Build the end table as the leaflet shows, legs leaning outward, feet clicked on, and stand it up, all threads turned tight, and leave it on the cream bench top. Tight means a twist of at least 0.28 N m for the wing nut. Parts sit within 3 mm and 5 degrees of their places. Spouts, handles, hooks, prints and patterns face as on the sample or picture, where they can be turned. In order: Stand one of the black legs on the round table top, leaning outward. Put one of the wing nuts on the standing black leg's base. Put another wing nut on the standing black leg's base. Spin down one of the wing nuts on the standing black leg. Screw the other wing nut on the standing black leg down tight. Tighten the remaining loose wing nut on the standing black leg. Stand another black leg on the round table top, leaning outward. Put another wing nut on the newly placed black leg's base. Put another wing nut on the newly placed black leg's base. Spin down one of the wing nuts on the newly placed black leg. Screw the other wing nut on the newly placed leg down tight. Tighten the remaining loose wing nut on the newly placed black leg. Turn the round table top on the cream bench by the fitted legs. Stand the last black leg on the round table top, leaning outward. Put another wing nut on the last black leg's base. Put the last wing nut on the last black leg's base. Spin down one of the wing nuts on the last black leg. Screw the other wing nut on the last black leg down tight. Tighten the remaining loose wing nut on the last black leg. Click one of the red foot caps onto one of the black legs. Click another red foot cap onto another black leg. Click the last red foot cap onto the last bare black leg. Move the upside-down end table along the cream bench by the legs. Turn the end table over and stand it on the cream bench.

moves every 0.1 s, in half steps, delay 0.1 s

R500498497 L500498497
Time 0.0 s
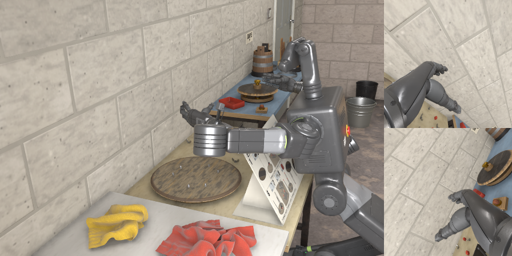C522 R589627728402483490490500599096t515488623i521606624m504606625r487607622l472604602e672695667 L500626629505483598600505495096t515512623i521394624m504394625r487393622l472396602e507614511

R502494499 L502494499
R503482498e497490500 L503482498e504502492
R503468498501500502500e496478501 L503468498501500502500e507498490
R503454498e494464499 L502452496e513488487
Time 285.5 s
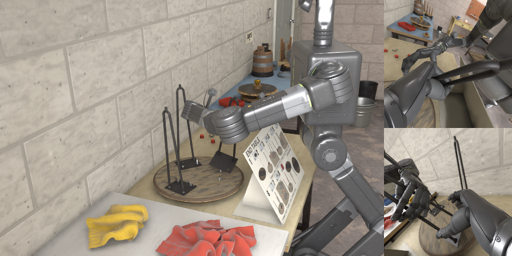C522 R533660632465547419406481529092t515493624i521601625m504600625r488601622l472600605e649643676 L542645608581553474472496404000t513457621i521454624m504455625r488444620l474412609e524610527

hold
hold
hold
R492506488
R489514474
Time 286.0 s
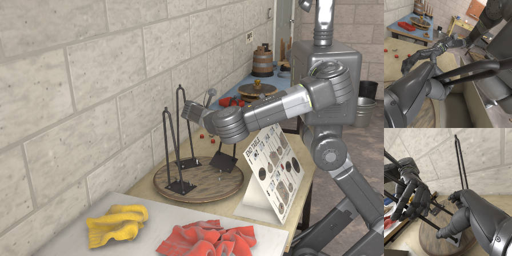C522 R533660631465547419406481529092t515493624i521601625m504600625r488601622l472600605e649644676 L542645608581553474472496404000t513457621i521454624m504455625r488444620l474412609e524610527

R483522459
R479526452
R479524452
R480520458t500504500i500496500m500496500r500498500l500497501
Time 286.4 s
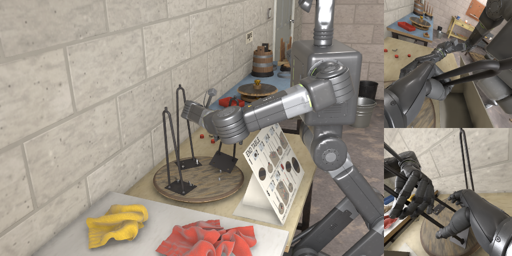C522 R530665623465547419406481529092t515493624i521601625m504600625r488601622l472600605e646649668 L542645608581553474472496404000t513457621i521454624m504455625r488444620l474412609e524610527

R485516467t500509500i500490500m500491500r500492500l501493503
R489512476t500512500i500487500m500487500r500489500l500489504
R492508488t500512500i500487500m500487500r500489500l500487502
R496502493t500512500i500487500m500488500r500489500l500492501
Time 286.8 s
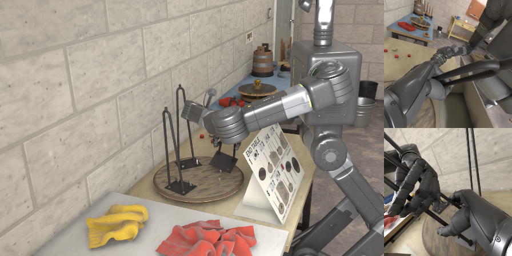C522 R527667619465547419406481529064t515506624i521584625m504585625r488588622l473585610e643652664 L542645608581553474472496404000t513457621i521454624m504455625r488444620l474412609e524610527

Rt500499500i500487500m500488500r500489500l500504499
Rt500498500i500488500m500488500r500488500
Ri500488500m500488500r500488500
R498500499i500489500m500489500r500488500
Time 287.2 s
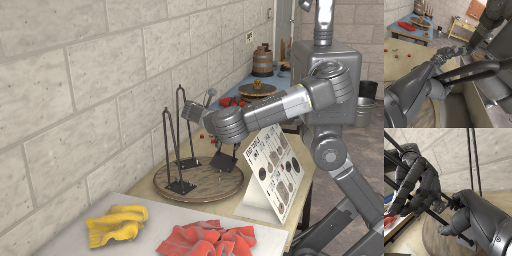C522 R528667618465547419406481529050t515505624i521570625m504569625r488572622l473591609e643652663 L543645608581553474472496404000t513457621i521454624m504455625r488444620l474412609e524610527

Ri500502500m500488500r500487500
Rt500510500i500497499m500500499r500494500
Rt501529497i500488496m500500498r500497499l500499500
Rt503543492i499480494m500497497r500492497l500498501
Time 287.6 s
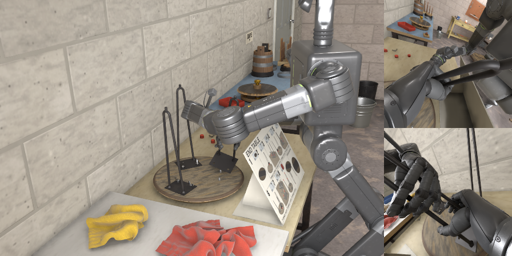C522 R527667618466547419406481529043t515508624i521567624m504565624r487569623l473590609e643652664 L542645608581553474472496404000t513457621i521454624m504455625r488444620l474412609e524610527

Rt503544489i499480493m500493497r501490497
Rt502540490i499482494m500495498r501491497l500497501
Rt502538491l500496501
hold
Rr500493499
hold
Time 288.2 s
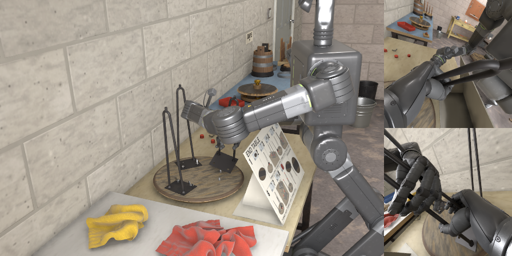C522 R528667618466547419406481528034t516512623i521564623m504559621r487568621l473588609e643652664 L542645608581553474472496404000t513457621i521454624m504455625r488444620l474412609e524610528

hold
Lt506474486i498516491m501505496r500499500l498502501
Lt503501500i501490502m499483502r499484503l498497499
Lt502531505i502461504m499460503r499471503l499496499
Rt501539491i500484496r501492498 Lt501544504i502454501m499452501r499468501l498493498
Lt501544500i499466498m500468498r500479499
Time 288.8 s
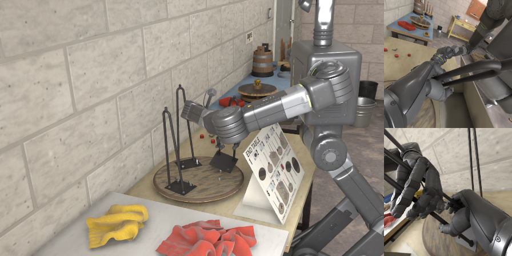C522 R528667618466547419406481528035t516512623i521565623m504559621r488568621l473588609e643652664 L542645608581552474472495404064t515490626i523413628m504411627r487412623l474402606e524610528

Lt501534495i498484497m500486497l498498499
Lt501522495m500496499r500493499
Lt501512496r500495499l498499500
Rt500539491r500494499 Lt500503499l497500500
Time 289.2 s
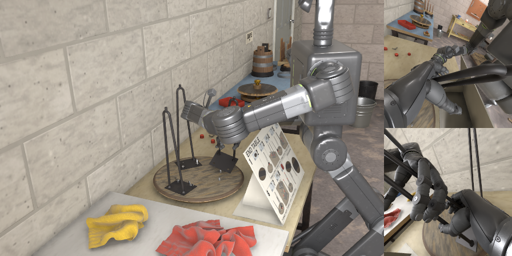C522 R528667618466547419406481528035t516512623i522565623m504559621r488568621l473589609e643652663 L542645608581552473472494404096t517518620i521403626m504403625r487403622l473401605e524610528

Lt499489503i500501500m500501500r500503500l498501500
Lt499481505i500504501m500503500r500505500l499499499
Lt499483504
Lt500489502m500501500r500496500l499502501
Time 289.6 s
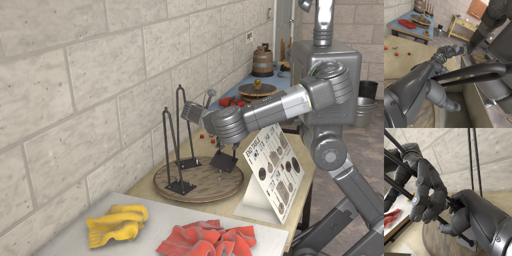C522 R528667618466547419406481529035t516512623i522565623m504559621r488568621l473589609e643652663 L542645608581552473473493404078t515500625i521407626m504406625r487408622l473399603e524610528

Li500501500
Lm500501500r500503500l499509505
Lt500501500
Lt500502500r500506500
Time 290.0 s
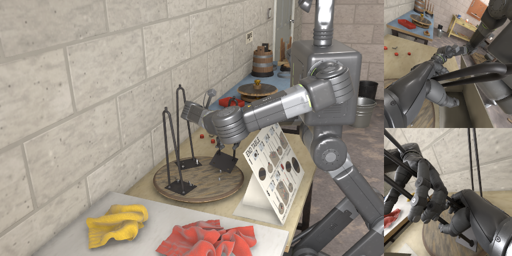C522 R528667618466547419406481529035t516512623i522565623m504559621r488568621l473589609e643652663 L542645608581552473472494404075t515497626i521408626m504406625r487408622l473404606e524610528

Lt500503499i500499499l499498499
Li500498499l499499500
Rt499539491l501498500 Lt500502500m500499500l499498499
Lt500502500l499499499
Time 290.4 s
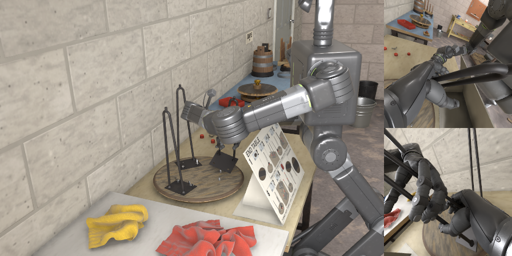C522 R528667618466547419406481528035t516512623i522565623m504559621r488568621l474588609e643652663 L542645608581552473472494404080t515501625i521406625m504406625r488410622l473401605e524610528

Ll499501501
L496504495
L489500499
L479494506l499499499
L468488513t500501500l499498499
